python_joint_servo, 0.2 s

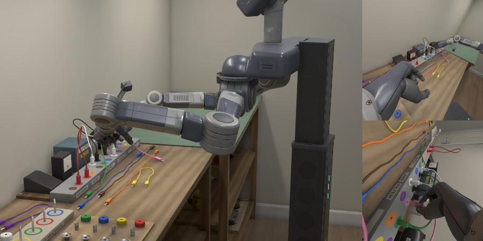R joints 25 62 -70 59 89 -38 -100, 703 -54 84, 75 8 -66, -9 100 3, 0, tips 18 36 125, 16 58 125, 7 45 62, -10 43 56, -22 42 51. L joints 96 82 -76 74 135 -94 -21, 361 422 242, -24 -66 -71, -94 34 0, 14, tips 15 -26 124, 15 -67 125, 7 -44 74, -10 -40 66, -21 -39 59. Torso joints 592. Base. Camera -433 1779 681, 40 -89 -24, -91 -41 0
right.servo_j([0.443, 1.081, -1.218, 1.021, 1.550, -0.668, -1.748])
right.gripper.move(0.000)
right.move_thumb(0.018, 0.036, 0.125)
right.move_index(0.016, 0.058, 0.125)
right.move_middle(0.007, 0.045, 0.062)
right.move_ring(-0.010, 0.043, 0.056)
right.move_little(-0.022, 0.042, 0.051)
left.servo_j([1.679, 1.440, -1.330, 1.286, 2.348, -1.642, -0.366])
left.gripper.move(0.014)
left.move_thumb(0.015, -0.026, 0.124)
left.move_index(0.015, -0.067, 0.125)
left.move_middle(0.007, -0.044, 0.074)
left.move_ring(-0.010, -0.040, 0.066)
left.move_little(-0.021, -0.039, 0.059)
torso.move(0.592)
base.move(0.000, 0.000, 0.000)

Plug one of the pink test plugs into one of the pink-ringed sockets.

right.servo_j([0.443, 1.082, -1.219, 1.022, 1.548, -0.669, -1.746])
right.move_thumb(0.019, 0.050, 0.120)
right.move_index(0.018, 0.044, 0.120)
left.gripper.move(0.013)
left.move_thumb(0.016, -0.027, 0.124)
left.move_middle(0.007, -0.044, 0.073)
